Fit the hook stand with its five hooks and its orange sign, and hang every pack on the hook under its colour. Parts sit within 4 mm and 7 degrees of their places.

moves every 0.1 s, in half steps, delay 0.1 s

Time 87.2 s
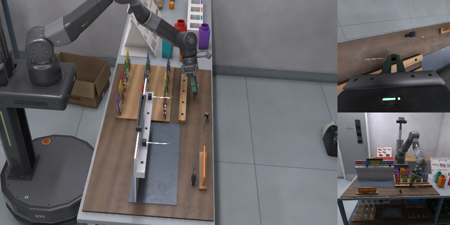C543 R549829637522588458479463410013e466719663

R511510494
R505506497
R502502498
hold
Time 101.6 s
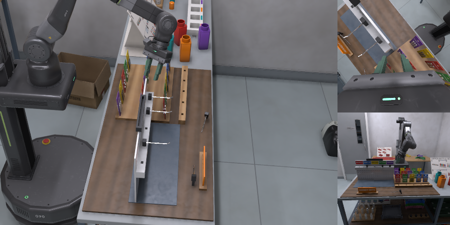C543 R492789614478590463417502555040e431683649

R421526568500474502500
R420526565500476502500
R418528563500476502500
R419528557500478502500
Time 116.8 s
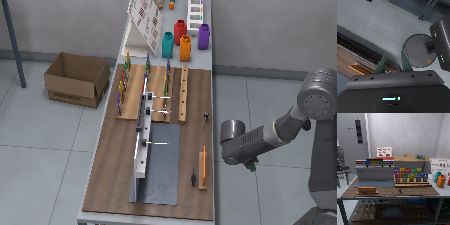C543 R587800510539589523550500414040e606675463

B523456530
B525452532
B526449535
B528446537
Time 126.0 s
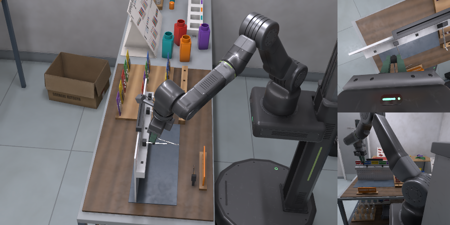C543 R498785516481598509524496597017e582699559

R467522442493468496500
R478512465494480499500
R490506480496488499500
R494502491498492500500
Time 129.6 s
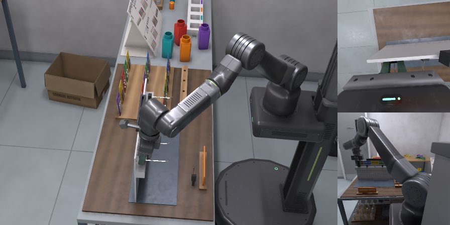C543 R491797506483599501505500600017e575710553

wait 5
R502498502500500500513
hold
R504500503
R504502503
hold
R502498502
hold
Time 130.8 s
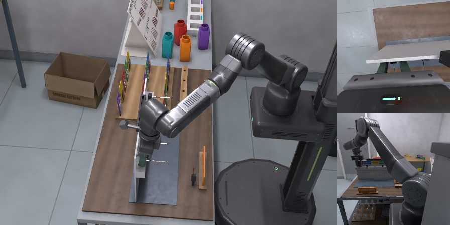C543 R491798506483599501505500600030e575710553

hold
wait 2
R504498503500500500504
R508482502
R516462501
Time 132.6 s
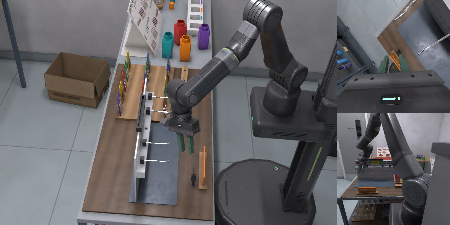C543 R534804522519590461419537546029e585688575

R524578533462454527500
R513570527465462530500
R506554520474472525500
R504534513484482517500
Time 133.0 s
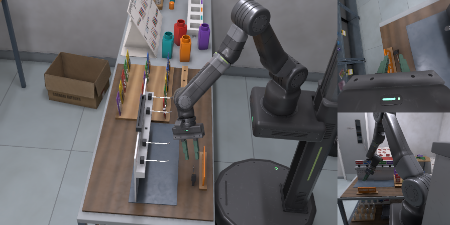C543 R539820528517581443404527510029e576694577

R503518507489488512500
R503512507493492507500
R503506505497496504500
hold
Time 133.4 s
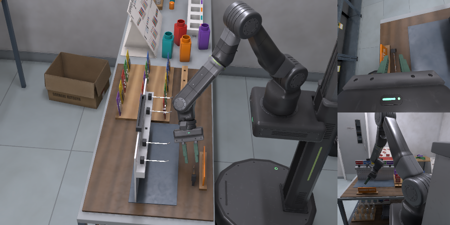C543 R539825530516578439402520500029e573696578

hold
hold
hold
R504514489
R509530475
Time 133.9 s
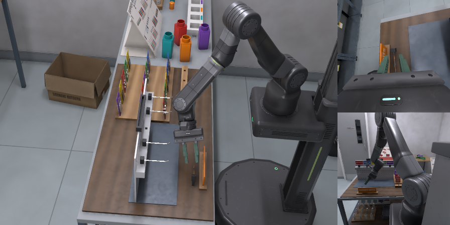C543 R539825529515578439402519500029e572697577

R511540467
R511540465
R508534471
R508526479
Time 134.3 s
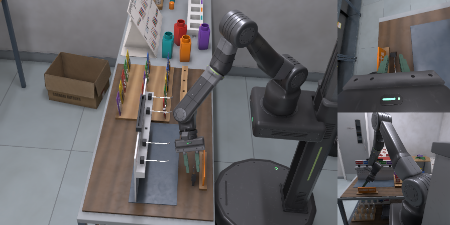C543 R541834522516578439402519500029e569703570

R506514489498500502500
hold
hold
R502498502500500500480
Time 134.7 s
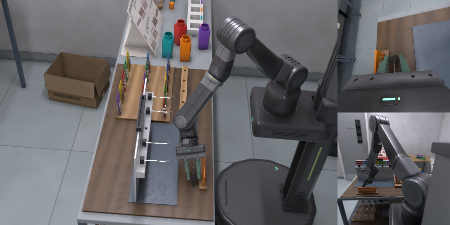C543 R541837519515577439402519500029e568705569

hold
hold
hold
hold
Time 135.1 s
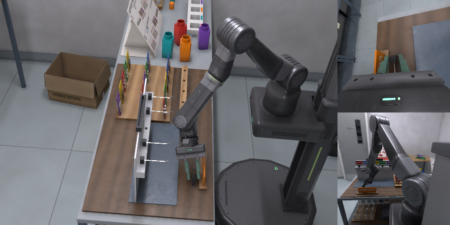C543 R541837520515577439402519500017e568705569

hold
hold
hold
R502474500
R500446502502502498500
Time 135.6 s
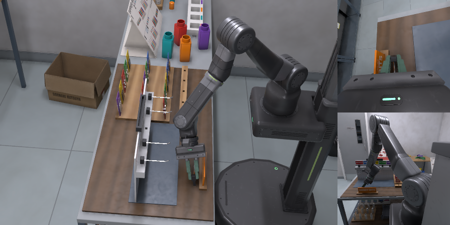C543 R541837519515578439402519500017e569704569

R485424511515516487500
R471412523529530475500
R464408536541540478500
R462408545546548487500
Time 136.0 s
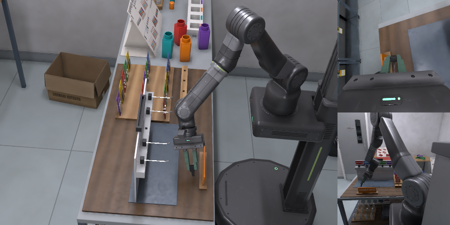C543 R537820523516584448406529518017e580692574

R455408550544556497500
R447410552540562506500
R435420550533566511500
R423428546526570513500
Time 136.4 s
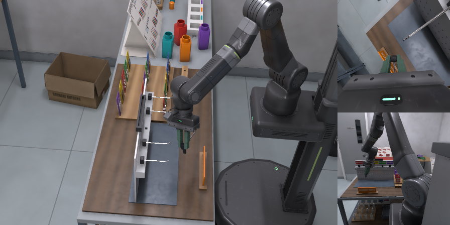C543 R526801533500596472424518563017e592684579

R412440541520576514500
R404452540515578515500
R407474538509574514500
R417492538504566511500
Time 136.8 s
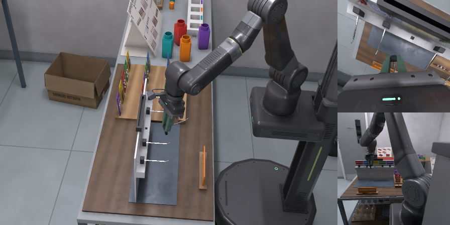C543 R507789542481598491469502595017e590684579

R441500531502550509500
R463502523501534506500
R481502514501520504500
R490500508500510502500
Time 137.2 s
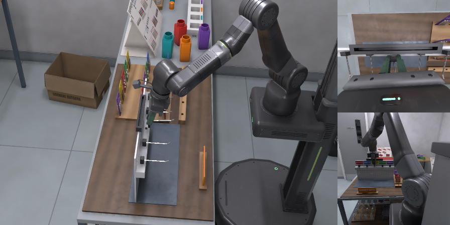C543 R495789548475597500502500600017e585688578

hold
hold
hold
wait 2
R504502503
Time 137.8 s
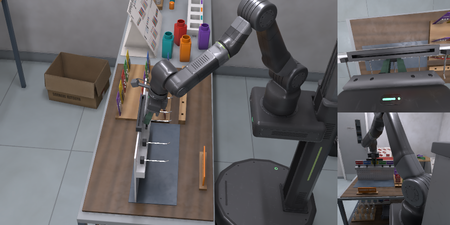C543 R494789548474597501505500600017e584688578

R504506503
R502508502
R502508500
R504508501502500500500
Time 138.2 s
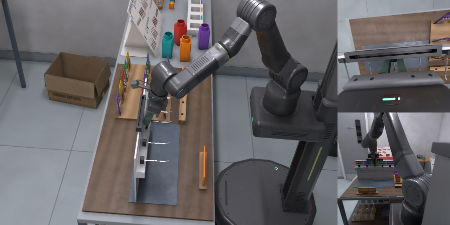C543 R494791548474597501505500600017e584689578

R504508503
R504510503
R504512503
R504512503
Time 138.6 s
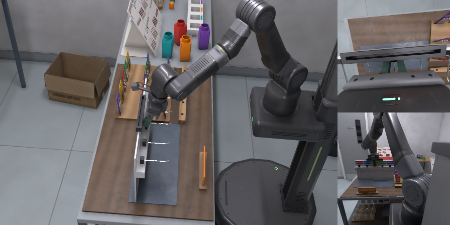C543 R494794548474596502505499600017e583689577

R504510503
R504510503
R504510503
R504510503
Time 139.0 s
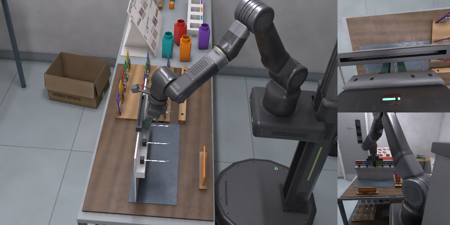C543 R494796548474596502505500600017e582690576

R504510501
R504506501
hold
hold
R502498502500500500500
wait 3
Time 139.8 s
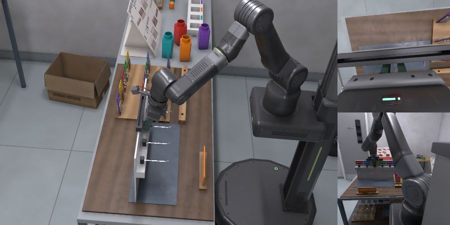C543 R494797548474596502505499600017e582691576

R502498500500500500513
R504500501
R504502503
R505502503
R504500503498500500500
hold
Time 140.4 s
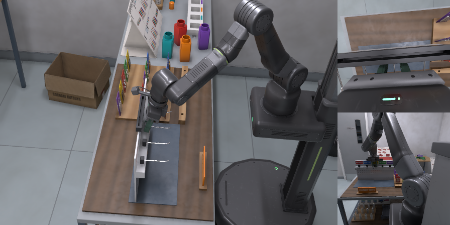C543 R494798548474596502505499600030e581691576

R502496502
hold
hold
hold
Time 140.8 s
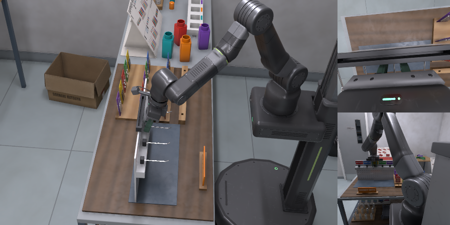C543 R494798548474597501505500600030e581691576

R506494501500500500504
R514474501
R526454501500498500500
R549446500502484498500
R572450498505468495500
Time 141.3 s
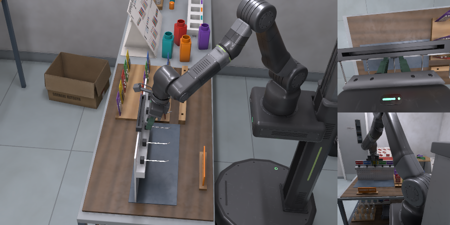C543 R498791548474597501503500600034e588686579

R591470496506450491500
R604494492508434489500
R606516491510428490500
R604534488510426490500
